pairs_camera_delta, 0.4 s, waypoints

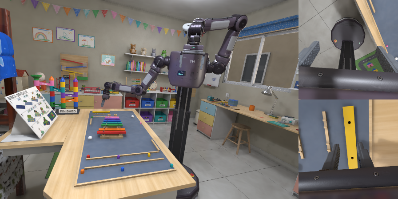R -473 57 1459, -33 94 10, -33 -22 92, 33. L 249 -198 874, -9 98 20, -96 -14 26, 110. Base. Camera 484, 10 -97 -20

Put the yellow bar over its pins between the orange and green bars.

R: position x=+2 y=-1 z=-2 rotation rx=+0.1 ry=+0.0 rz=+0.1 | L: position x=+3 y=+1 z=-3 rotation rx=+0.0 ry=+0.0 rz=+0.1 | base forward=-12 left=-10 turn_left=+0.7
